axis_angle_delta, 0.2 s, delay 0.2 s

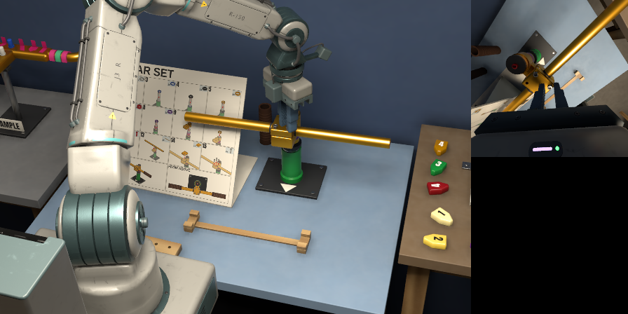R 575 -149 1005, 1 0 -100, -63 -78 0, 17. Base. Camera -552 -461 1860, 73 28 -63, 31 -95 -6

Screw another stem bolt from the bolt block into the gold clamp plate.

position: -0.1 0.0 0.3; rotation: -0.01 0.00 1.00 42.3
base: 0.0 0.0 0.0
